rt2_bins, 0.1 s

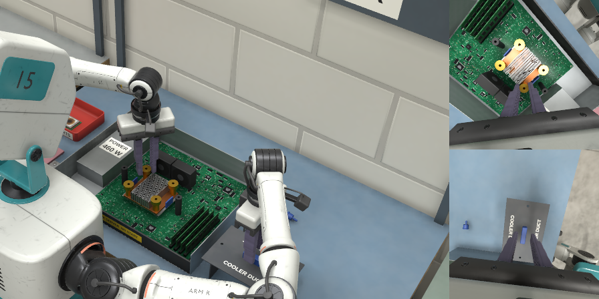R 378 -356 81, 0 0 -100, -100 -3 0, 35. L 453 17 52, 0 0 -100, -82 57 0, 23. Base. Camera -529 -819 1265, 64 40 -66, 58 -81 7

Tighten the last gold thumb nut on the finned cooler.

0 128 128 128 128 128 128 186 128 128 128 128 128 86 255 128 128 128
